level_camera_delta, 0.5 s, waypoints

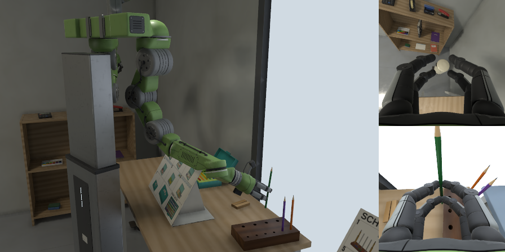R 303 575 1224, 82 51 27, 33 -3 -94, 2, tips 18 -10 146, 18 7 147, -18 5 146, -18 -6 146. L -481 167 2154, -11 67 73, 90 -25 36, 25, tips 18 21 147, 18 -20 147, -18 -20 147, -18 20 147. Base. Camera 1489, 0 24 97, 100 0 0

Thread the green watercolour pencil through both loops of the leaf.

R482493620491463522498t500511495i500483492m500487494r500512494 L500500500500500500501t500500500i500500500m500500500r500500500 B500500500
